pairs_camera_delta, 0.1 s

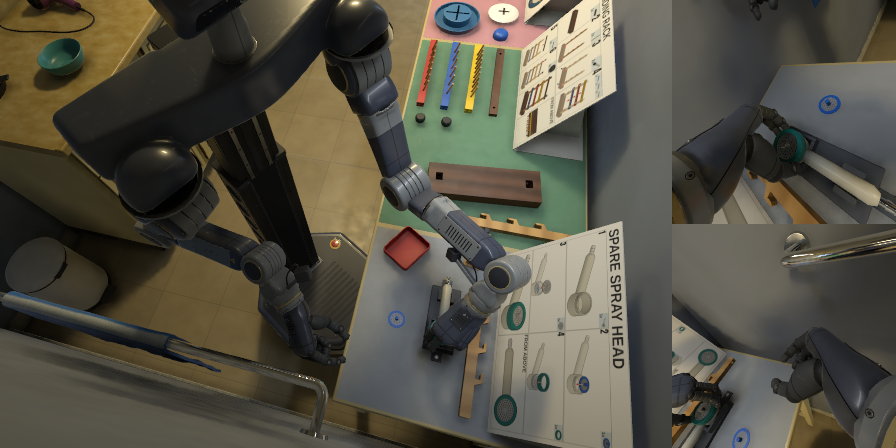R 12 252 827, 80 39 46, -18 89 -43, 17, tips 15 24 124, 15 70 126, 6 43 74, -10 40 67, -22 39 59. L 246 247 929, 9 45 89, 76 -60 23, 51, tips 15 -13 125, 24 -79 126, 6 -79 125, -10 -41 58, -21 -40 53. Base. Camera 1009, -8 -45 -89

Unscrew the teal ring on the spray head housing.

R: position x=+0 y=-1 z=+0 thumb thumb_x=+0 thumb_y=+0 thumb_z=+0 index index_x=+0 index_y=+0 index_z=-1 middle middle_x=+0 middle_y=+0 middle_z=+0 ring ring_x=+0 ring_y=+0 ring_z=+0 little little_x=+1 little_y=+0 little_z=+0 | L: position x=-1 y=-1 z=+0 rotation rx=-2.1 ry=-12.1 rz=-24.0 grip=-15 thumb thumb_x=+2 thumb_y=-22 thumb_z=-4 index index_x=-1 index_y=+13 index_z=-2 middle middle_x=+0 middle_y=+12 middle_z=-3 ring ring_x=+0 ring_y=+0 ring_z=-1 little little_x=+0 little_y=-1 little_z=-1 | base forward=+0 left=+0 turn_left=+0.0
